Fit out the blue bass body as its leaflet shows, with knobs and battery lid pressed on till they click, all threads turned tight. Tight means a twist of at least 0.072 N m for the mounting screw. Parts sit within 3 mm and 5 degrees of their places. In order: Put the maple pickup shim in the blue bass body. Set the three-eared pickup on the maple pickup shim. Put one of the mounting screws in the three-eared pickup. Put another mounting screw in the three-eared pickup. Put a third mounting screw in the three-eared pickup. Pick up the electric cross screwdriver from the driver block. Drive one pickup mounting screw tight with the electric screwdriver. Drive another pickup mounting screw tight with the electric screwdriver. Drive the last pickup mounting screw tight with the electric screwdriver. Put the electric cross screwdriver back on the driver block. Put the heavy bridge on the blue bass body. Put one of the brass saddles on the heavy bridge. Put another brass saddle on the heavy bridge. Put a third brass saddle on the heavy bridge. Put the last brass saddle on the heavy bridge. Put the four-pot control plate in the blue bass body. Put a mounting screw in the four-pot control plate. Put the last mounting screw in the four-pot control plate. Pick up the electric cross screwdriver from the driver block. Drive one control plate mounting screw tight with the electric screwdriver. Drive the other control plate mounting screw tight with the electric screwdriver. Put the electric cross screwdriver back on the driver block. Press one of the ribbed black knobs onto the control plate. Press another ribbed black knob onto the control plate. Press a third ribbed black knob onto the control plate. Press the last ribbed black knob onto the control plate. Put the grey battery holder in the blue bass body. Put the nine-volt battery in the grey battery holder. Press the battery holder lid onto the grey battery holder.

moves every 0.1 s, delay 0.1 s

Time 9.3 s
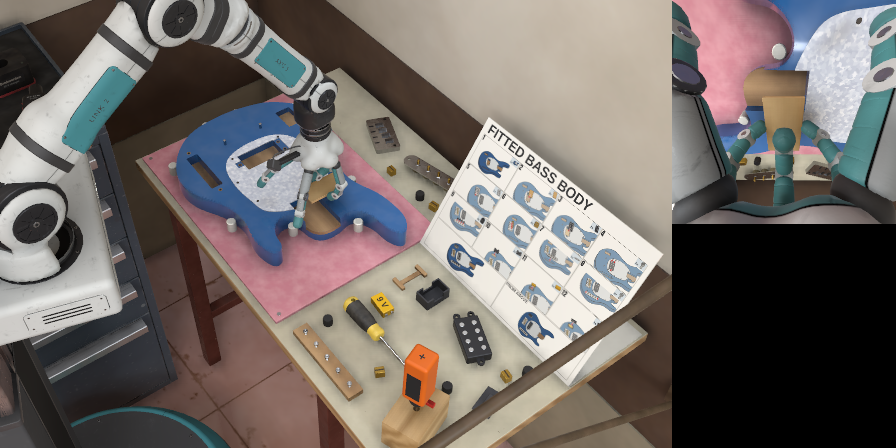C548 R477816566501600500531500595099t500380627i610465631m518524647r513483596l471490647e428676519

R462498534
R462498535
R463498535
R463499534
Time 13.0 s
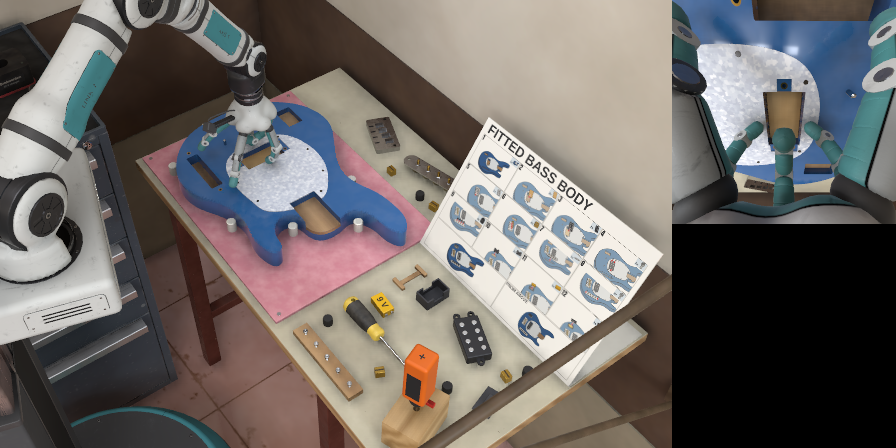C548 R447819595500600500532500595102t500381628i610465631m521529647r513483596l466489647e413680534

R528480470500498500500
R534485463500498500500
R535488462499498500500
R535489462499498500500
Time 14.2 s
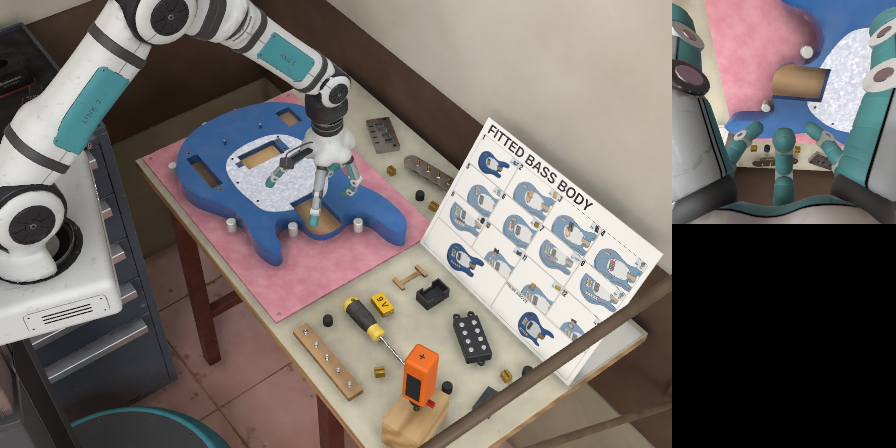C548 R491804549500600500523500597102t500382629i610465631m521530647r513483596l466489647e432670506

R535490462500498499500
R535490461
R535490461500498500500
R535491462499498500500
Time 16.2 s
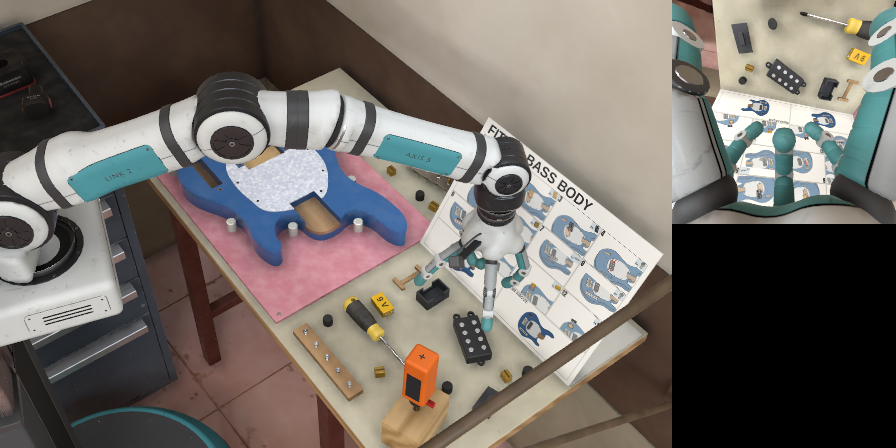C548 R554788483500600500511500599102t500382629i610465631m521530647r513483596l466489647e457694475

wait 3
R499499500
hold
hold
R498499500
R498503500e501507500
R499510500e501514500
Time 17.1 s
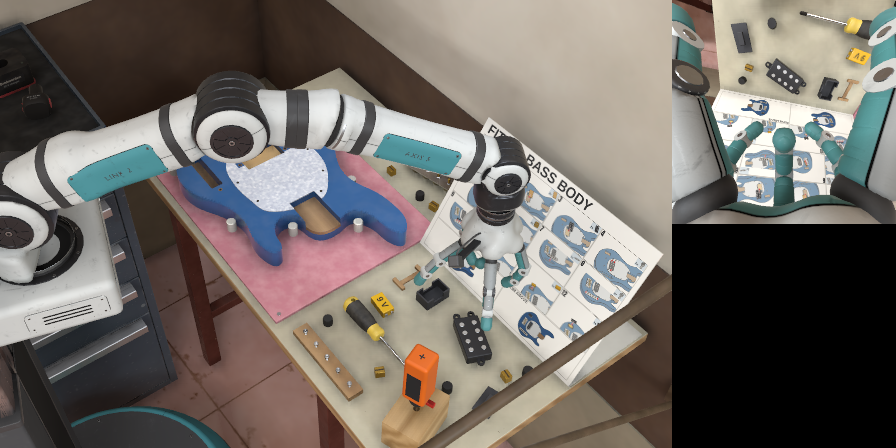C548 R554790483500600500511500599102t500382629i610465631m521530647r513483596l466489647e457695475

R499517500e502521500
R499522500e502524500
R499527499e502527500
R499525499e502526500
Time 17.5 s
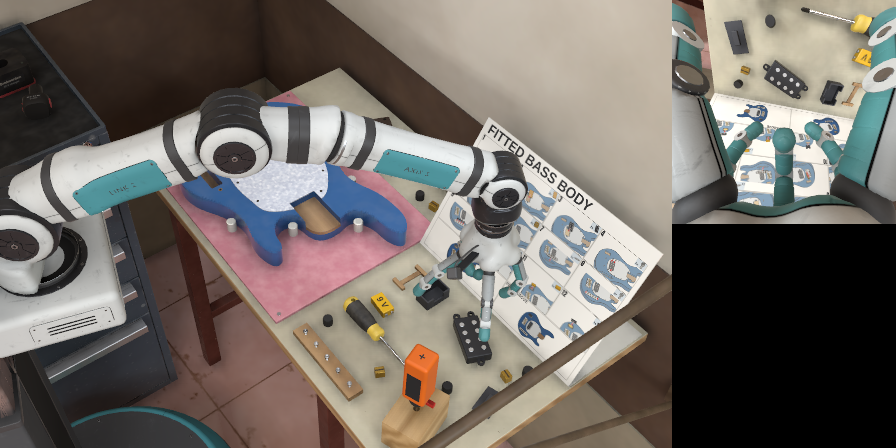C548 R554799483500600500511500599102t500382629i610465631m521530647r513483596l466489647e458704475

R499521499e501524500
R499519500e501523500
R499520500e501523500
R499518500e501522500
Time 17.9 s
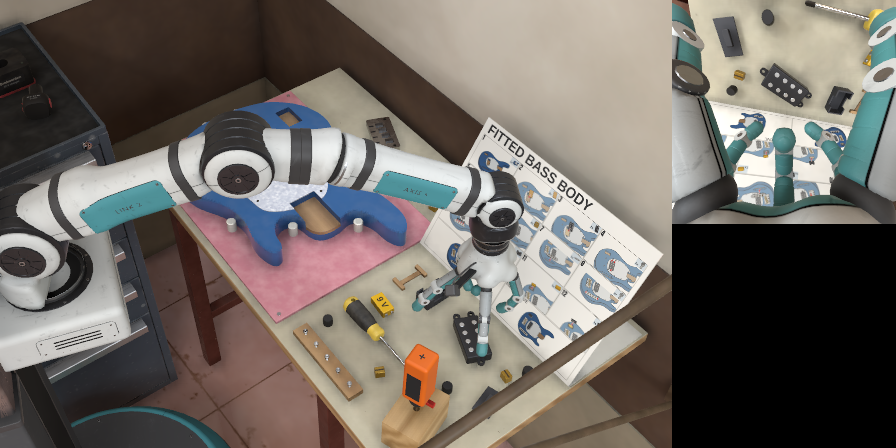C548 R554809483500600500511500599102t500382629i610465631m521530647r513483596l466489647e458714475

R499518499e501522500
R499518499e501522500
R498515499e500521500
R499508500e500515500
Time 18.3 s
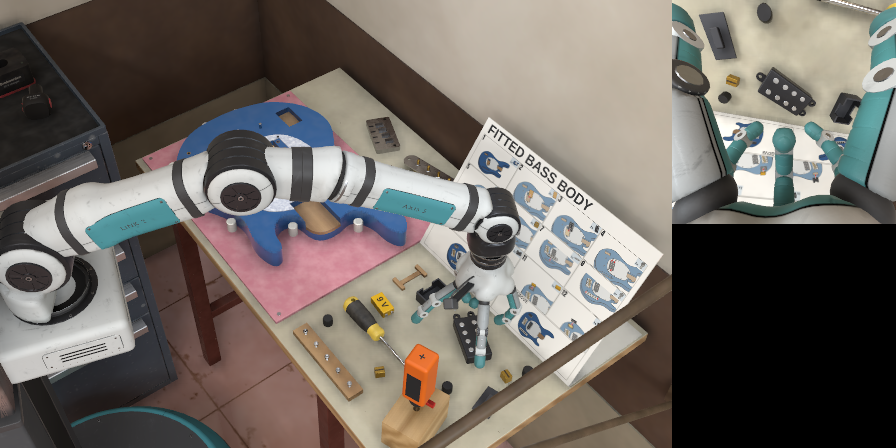C548 R554817483500600500511500599102t500382629i610465631m521530647r513483596l466489647e458722475

hold
hold
hold
hold
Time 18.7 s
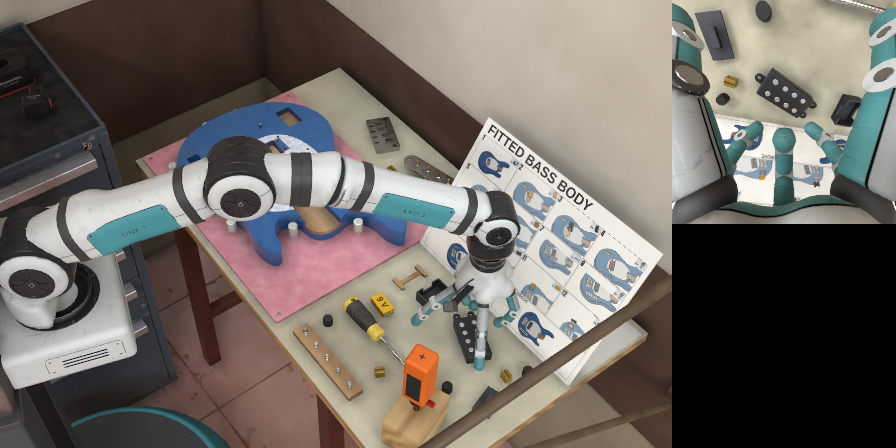C548 R554817483500600500511500599102t500382629i610465631m521530647r513483596l466489647e457723475

hold
R498508499
R498515499
R499517500
R500514500
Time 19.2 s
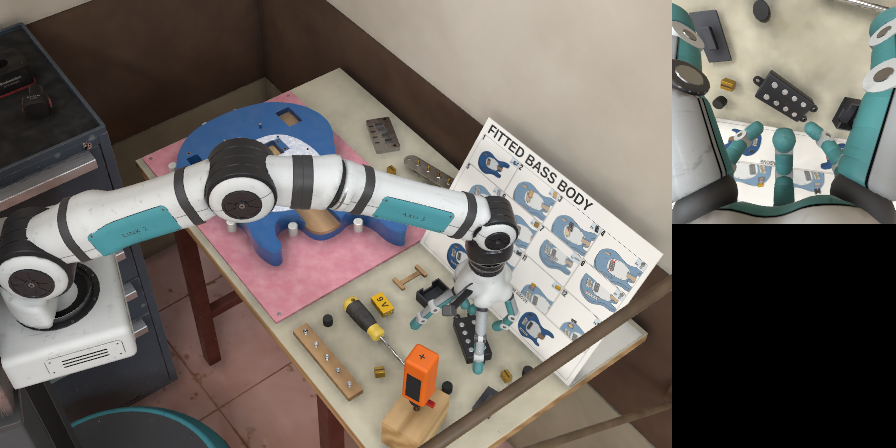C548 R554822483500600500511500599102t500382629i610465631m521530647r513483596l466489647e458726475

R499508500
R499502499500500500500
hold
hold
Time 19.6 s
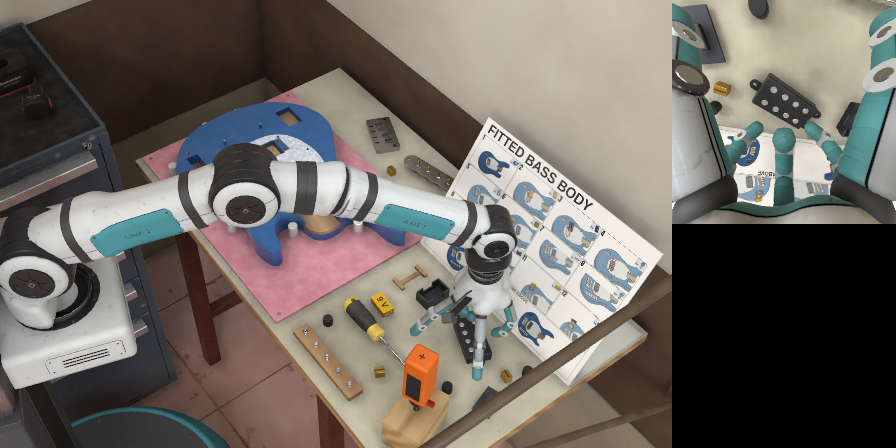C548 R554825483500600500511500599102t500382629i610465631m521530647r513483596l466489647e459727475

Ri495501505m508510500r499502510l493498500
Ri487504510m512516503r496505515
Ri483505512m512516503r495506516
Ri482506511m512516501r494507515
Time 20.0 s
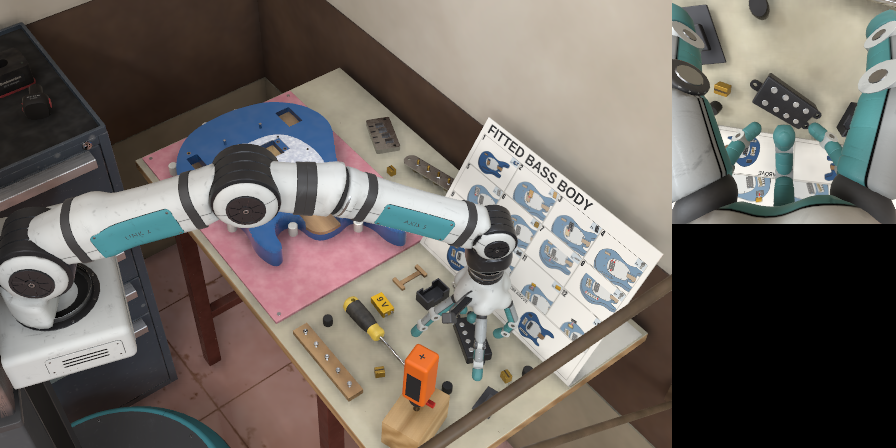C548 R554825483500600500511500599108t500382629i603467637m529540649r511485606l460487647e459727475

Ri481506509m512517499r494508515
Ri481506508m512517498r494509514
Ri481506507m512517497r493510514
Ri480506505m512516495r492511513
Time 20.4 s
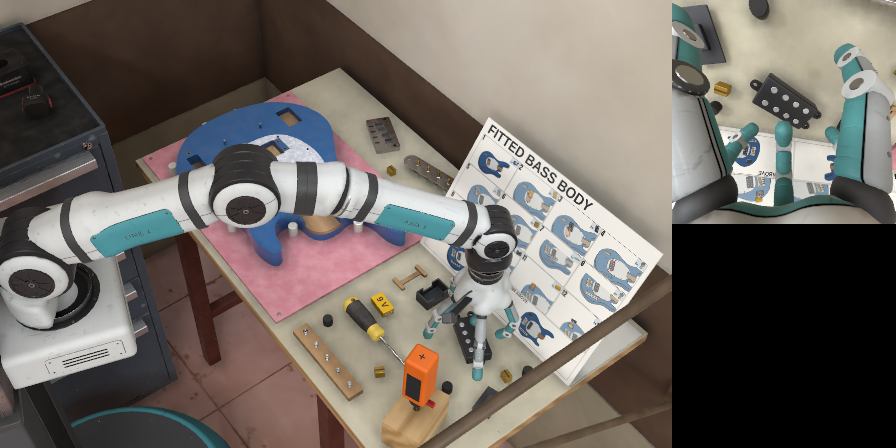C548 R554825483500600500511500599118t500382629i578475649m545562648r503496626l459487647e459727475

Ri480507504m512516493r491512512
Ri484505502m512516492r491513511
Ri488504501m511515491r491513510
Ri492503499m510514490r491513507
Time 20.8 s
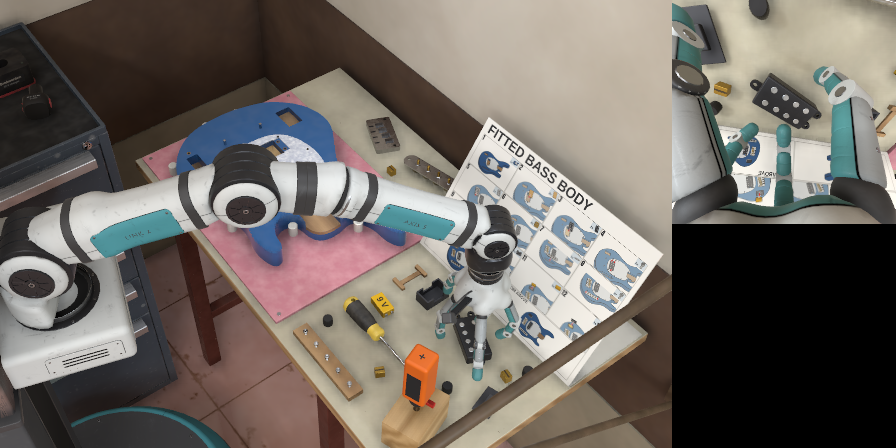C548 R554825483500600500511500599136t500382629i559481653m558579641r494509638l459487647e459727475

Rt500512509i504499497m503504498r499501504
Rt500498499i495502498m506509493r492511503
Rt500496497i493502498m505507494r492510502
Rt500494495i489503498r493509501
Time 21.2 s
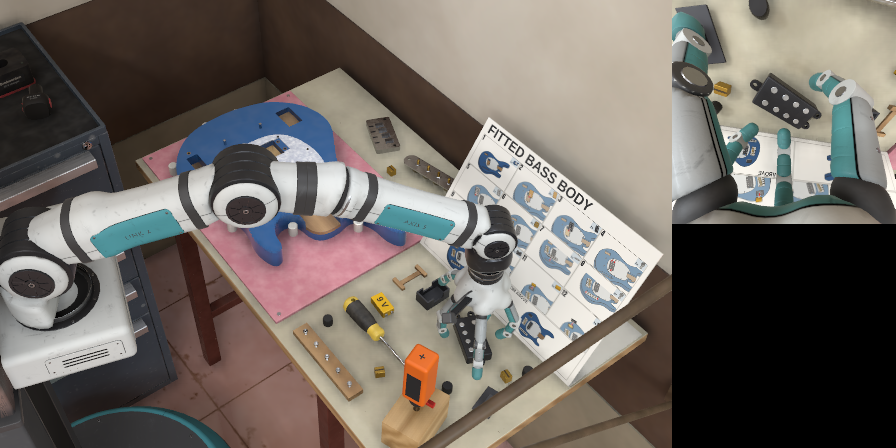C548 R554825483500600500511500599151t500385632i554483651m566591634r486519645l459487647e459727475

Rt500500499i491503498r492511502
Rt500501500i493502497r493511501
Ri495502498
Rt500498499
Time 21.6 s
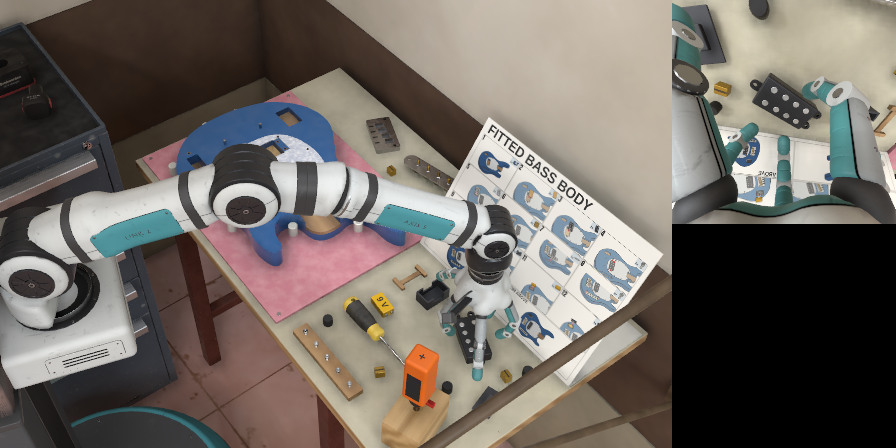C548 R554825483500600500511500599158t500382629i543486648m569595630r477532646l459487647e459727475

Rt500498499
hold
Rt500502501
hold
Rt500502501
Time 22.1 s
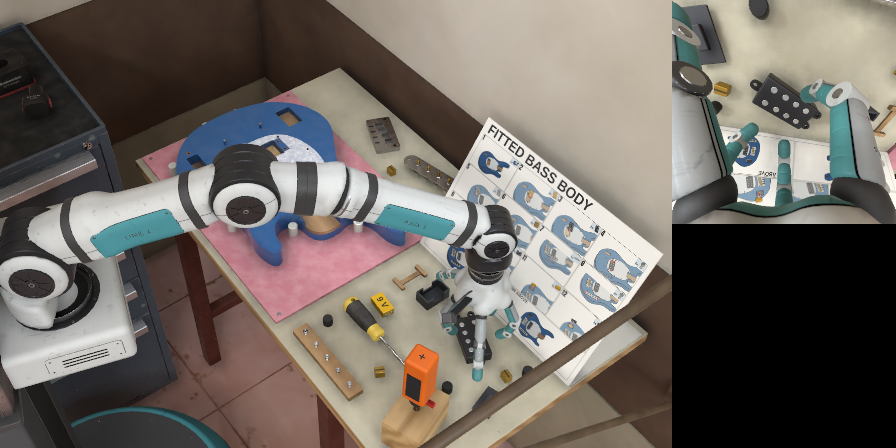C548 R554825483500600500511500599158t500382629i541487647m569595630r475535646l459487647e459727475

R499501500t500500499
R498509500
R498517500t500500499
R499519500t500503502
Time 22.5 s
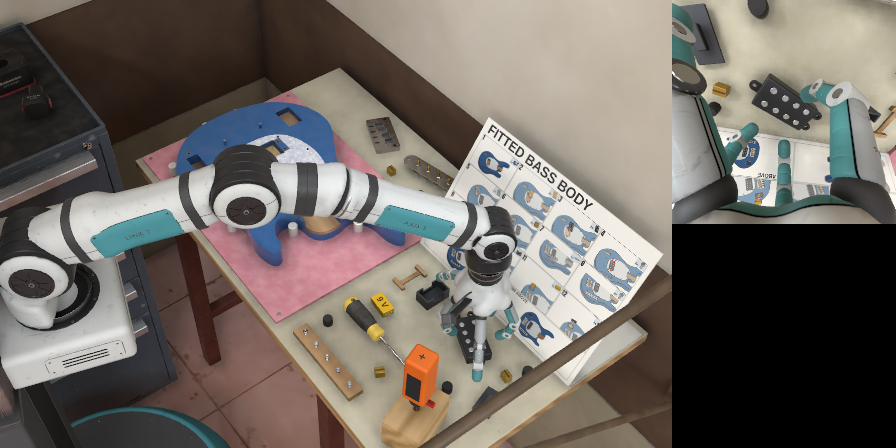C548 R554828483500600500511500599158t500382628i541487647m569595630r475535646l459487647e460729475

R499514500
R499507500
R499501500
hold
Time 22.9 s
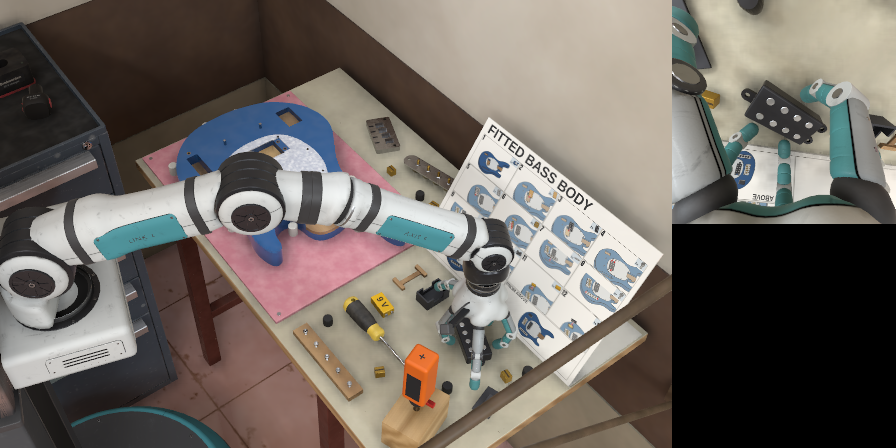C548 R554834483500600500511500599158t500385630i541487647m569595630r475535646l459487647e460731475

hold
Ri494502500r502496501l506502500
hold
Ri494502501r503496501
Ri494502500r504495500l506502500
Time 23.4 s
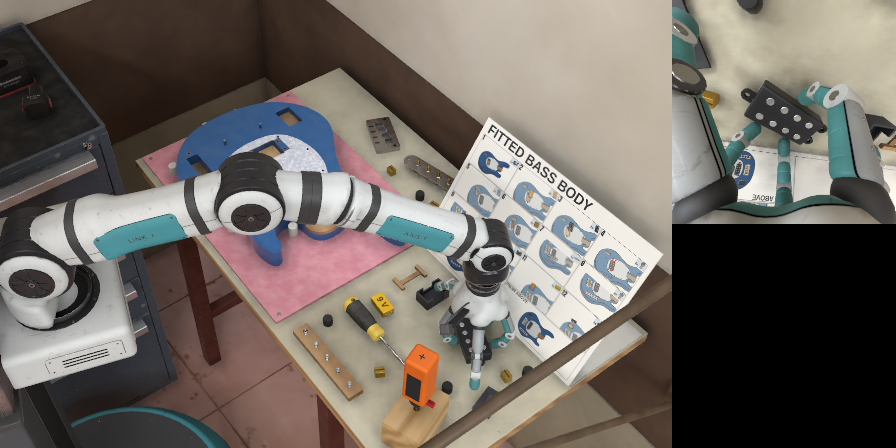C548 R554834483500600500511500599158t500385630i536488647m569595630r477532647l464488647e460731475

Ri493502500r504494500l506502500
Ri494502499r504494499l506502500
Rl506502499
Ri493502498r504494499l508503499
Ri491503497r505493498l508503498
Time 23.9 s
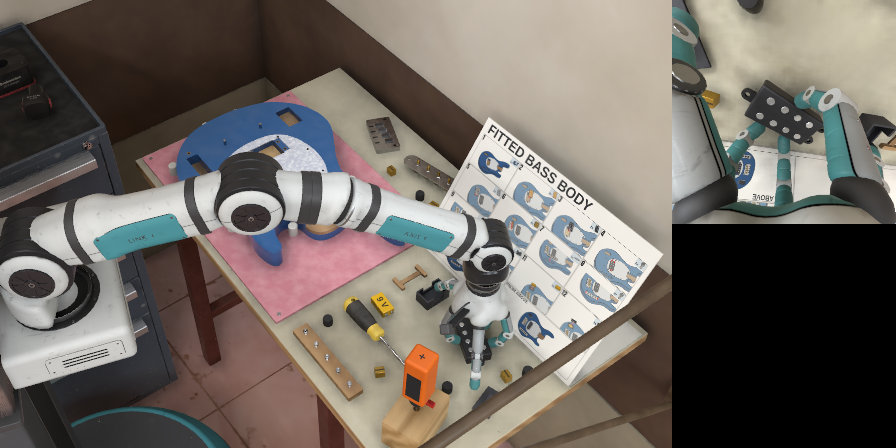C548 R554833483500600500511500599158t500385630i532490648m569595630r481526647l469490648e460731475

Ri490502497r506493498l509503497
Rr506492497
Rl509502497
R499497499r506494497
R499487499
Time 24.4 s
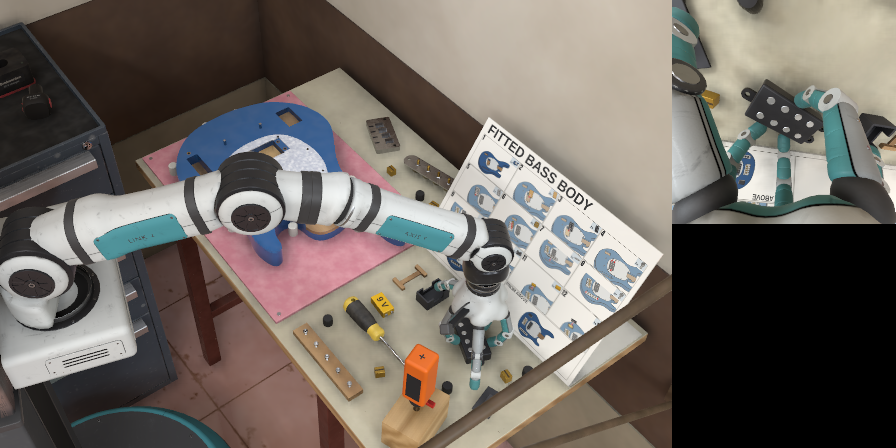C548 R554833483500600500511500599158t500385630i532489648m569595630r482525647l470491647e460731475

R496476502
R484469512500504500500
R470471522500508500500
R462478529500510500500
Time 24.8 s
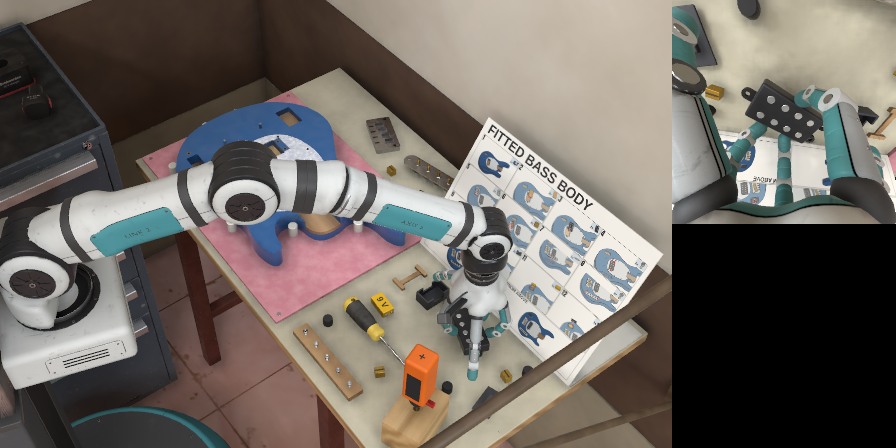C548 R550824486500600500515500599158t500385630i533488648m569595630r483525647l471491647e455718478

R458487532500511500500
R457493533500511501500
R457494533500511501500
R457495533501512500500
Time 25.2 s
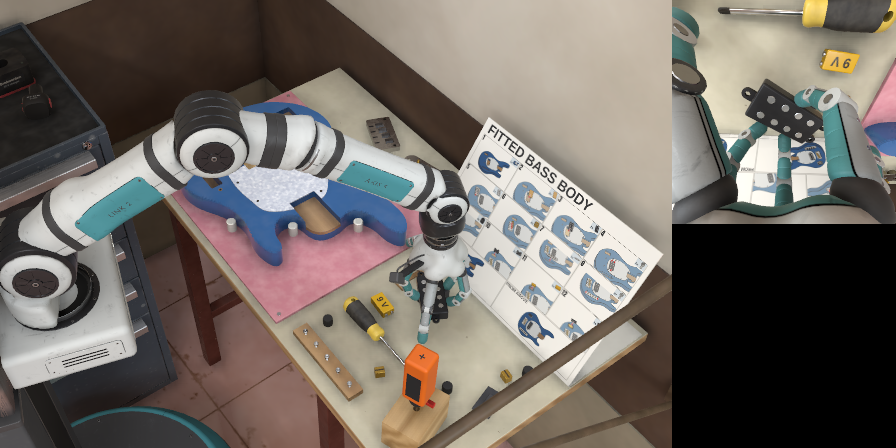C548 R529819503500600500533500594158t500385630i533488648m569595630r483525647l471491647e444703484

R457495534501512500500
R458495534500511501500
R459495535500511501500
R460495536501512501500
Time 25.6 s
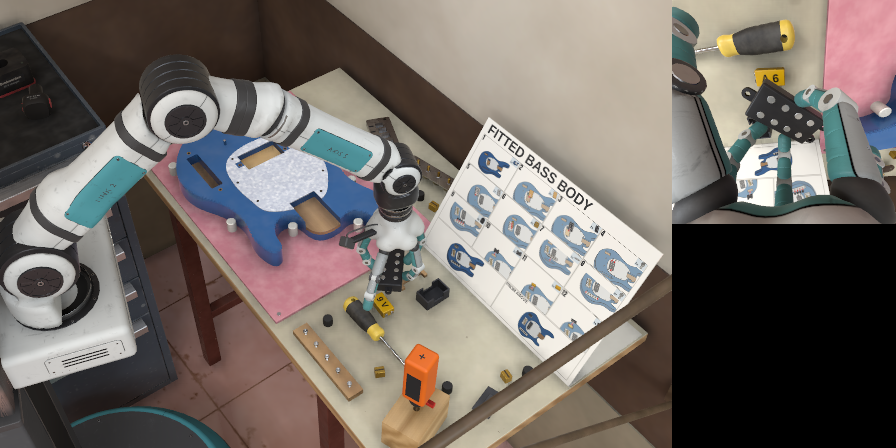C548 R513818516500600500548500588158t500385630i533488648m569595630r483525647l471491647e434694490

R461495536501512500500
R461495537500511500500
R462495538500511501500
R463495538501512501500
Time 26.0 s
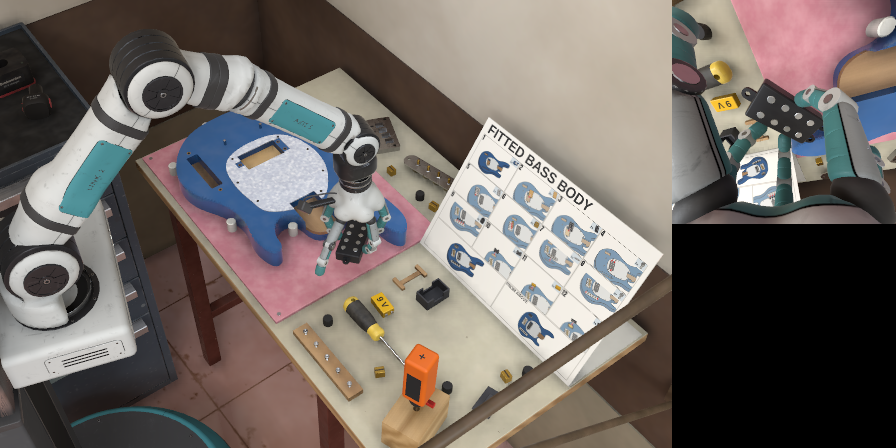C548 R494816535500600499564500577158t500385630i533488648m569595630r483525647l471491647e425689497

R463495539501512501500
R464494540500511500500
R466494541500511500500
R467495541501512501500
